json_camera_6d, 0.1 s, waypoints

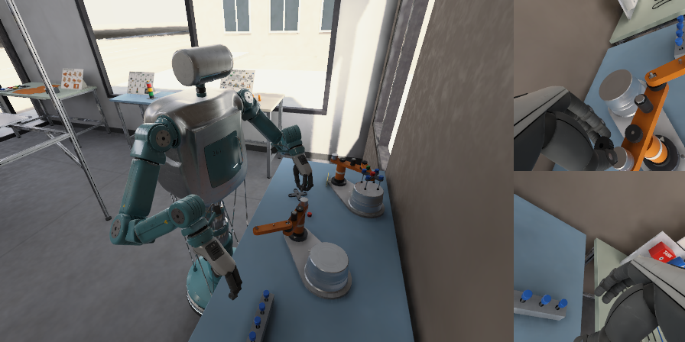R -83 296 664, 3 85 52, 70 36 -62, 59, tips 15 10 124, 21 84 125, 4 84 126. L 183 67 1032, 1 86 51, -51 -44 74, 16, tips 14 -29 124, 21 -58 125, 4 -61 125. Base. Camera 852, -3 -85 -53
{"right": {"position": [-0.083, 0.296, 0.664], "rotation": [0.718, -0.382, 0.582, 0.696, 0.360, -0.622], "gripper": 0.059, "thumb": [0.015, 0.010, 0.124], "index": [0.021, 0.084, 0.125], "middle": [0.004, 0.084, 0.126]}, "left": {"position": [0.183, 0.067, 1.032], "rotation": [-0.862, 0.268, -0.430, -0.506, -0.437, 0.743], "gripper": 0.016, "thumb": [0.014, -0.029, 0.124], "index": [0.021, -0.058, 0.125], "middle": [0.004, -0.061, 0.125]}, "base": [0.000, 0.000, 0.000]}

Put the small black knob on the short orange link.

{"right": {"position": [-0.084, 0.296, 0.664], "rotation": [0.717, -0.383, 0.582, 0.696, 0.360, -0.622], "gripper": 0.059, "thumb": [0.015, 0.009, 0.124], "index": [0.021, 0.083, 0.125], "middle": [0.004, 0.084, 0.126]}, "left": {"position": [0.132, 0.140, 0.942], "rotation": [-0.861, 0.269, -0.432, -0.508, -0.429, 0.746], "gripper": 0.002, "thumb": [0.017, -0.047, 0.118], "index": [0.020, -0.045, 0.120], "middle": [0.004, -0.056, 0.123]}, "base": [0.000, 0.000, 0.000]}
